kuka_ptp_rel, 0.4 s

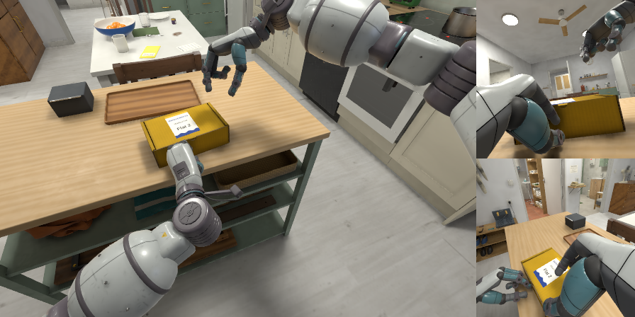R joints 109 54 -74 81 124 -70 -12, 772 -230 191, -41 40 -82, 70 71 0, 30, tips 22 23 153, 21 93 155, 8 55 93. L joints 64 23 -69 117 -41 -76 97, 704 -102 38, 75 -28 -60, -66 -28 -70, 3, tips 21 -40 153, 24 -74 154, 9 -54 93. Torso joints 413. Base. Camera 217 -34 515, 63 -28 -72, -41 -91 0

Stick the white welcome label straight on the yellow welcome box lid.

R: PTP_REL {A1 0.57, A2 1.24, A3 1.51, A4 -2.04, A5 0.76, A6 -3.47, A7 -1.46}
R: GRIP(30.5)
L: PTP_REL {A1 0.38, A2 0.26, A3 0.88, A4 -1.03, A5 0.76, A6 1.36, A7 0.17}
L: GRIP(4.9)
L: SET_index({index_x -1.1, index_y -0.8, index_z 0.7})
